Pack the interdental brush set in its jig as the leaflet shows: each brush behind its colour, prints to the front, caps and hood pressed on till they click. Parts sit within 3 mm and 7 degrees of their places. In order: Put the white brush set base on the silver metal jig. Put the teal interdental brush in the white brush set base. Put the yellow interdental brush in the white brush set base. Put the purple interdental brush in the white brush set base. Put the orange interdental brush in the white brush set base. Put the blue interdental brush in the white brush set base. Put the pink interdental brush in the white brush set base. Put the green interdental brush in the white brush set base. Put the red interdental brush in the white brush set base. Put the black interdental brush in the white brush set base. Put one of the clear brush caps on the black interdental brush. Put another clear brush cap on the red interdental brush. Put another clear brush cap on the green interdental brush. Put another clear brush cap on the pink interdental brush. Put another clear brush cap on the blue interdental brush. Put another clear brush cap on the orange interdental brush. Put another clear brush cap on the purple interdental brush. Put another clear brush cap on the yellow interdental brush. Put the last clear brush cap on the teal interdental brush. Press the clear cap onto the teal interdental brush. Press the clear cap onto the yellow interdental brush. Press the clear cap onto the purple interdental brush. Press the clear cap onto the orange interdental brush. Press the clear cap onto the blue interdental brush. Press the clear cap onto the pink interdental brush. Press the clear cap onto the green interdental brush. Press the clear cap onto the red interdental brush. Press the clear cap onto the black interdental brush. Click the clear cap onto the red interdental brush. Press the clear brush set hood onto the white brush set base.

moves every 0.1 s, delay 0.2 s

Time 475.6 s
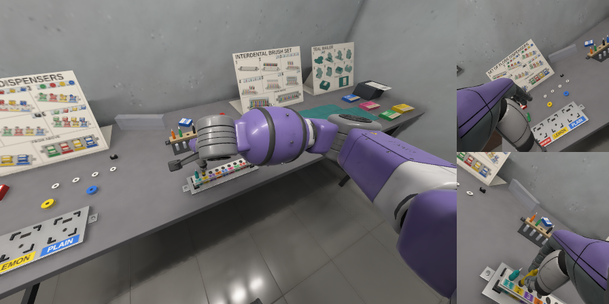C545 R478591326498600504459495591000t515537623i516558625m506544563r490542556e564555314 L388530252500600500542500409096t515512623i521394624m504394625r487393622e385526170 E475545

R501506499
R500507500
R500507501
R500509500
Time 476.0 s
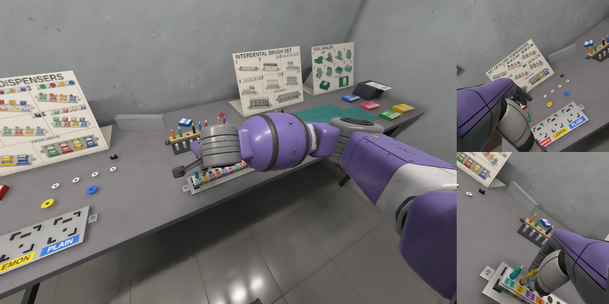C545 R479593326495600508459491591000t515537623i516558625m506544563r490542556e565556313 L388530252500600500542500409096t515512623i521394624m504394625r487393622e385526171 E475545

R500510500
R500510500
R500506500
hold
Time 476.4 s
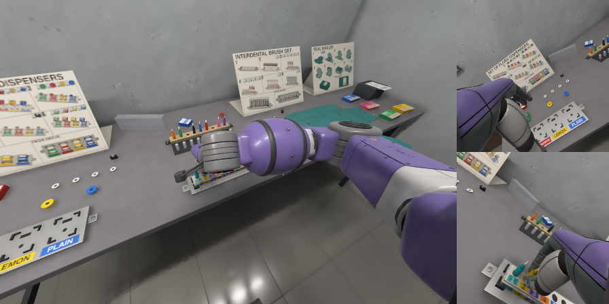C545 R479597326495600508459491591000t515537623i516558625m506544563r490542556e566558313 L388530252500600500542500409096t515512623i521394624m504394625r487393622e385526170 E475545

hold
Rt502509498i502491497m500501499r500501500
R500499500t501503499i501497499m500501500
R500498500t500499500i500501500m500499500r500499500
R500497500i499501500m500499501r500499500
